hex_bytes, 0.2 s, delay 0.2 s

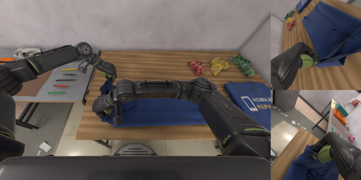R -153 489 194, -7 100 0, -100 -7 1, 0, tips 15 34 124, 21 47 125, 5 46 125, -13 48 122, -27 49 109. L -154 491 413, -8 100 1, -100 -8 -1, 0, tips 16 -44 125, 22 -57 126, 4 -50 126, -12 -47 122, -28 -49 109. Base. Head 0 55. Camera 1381, 0 82 57, 100 0 0

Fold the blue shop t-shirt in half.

7FD72B77E7A58007F7FFF8008008008008008008008008008008008008008008007F673378979F804801FFF800800800800800800800800800800800800800800800800800800800800
